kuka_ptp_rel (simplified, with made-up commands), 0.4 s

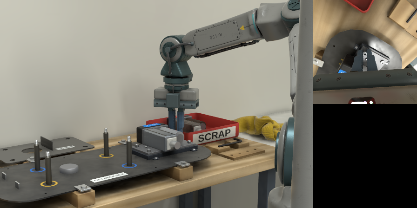R joints 49 55 69 89 127 -73 74, 613 -83 863, 0 0 -100, -73 -69 0, 8. Torso joints 409. Camera -495 608 1192, 85 -49 -19, -49 -87 0

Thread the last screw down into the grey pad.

PTP_REL {A1 -3.88, A2 -6.31, A3 -10.12, A4 0.15, A5 9.07, A6 5.86, A7 46.06}
GRIP(0.3)
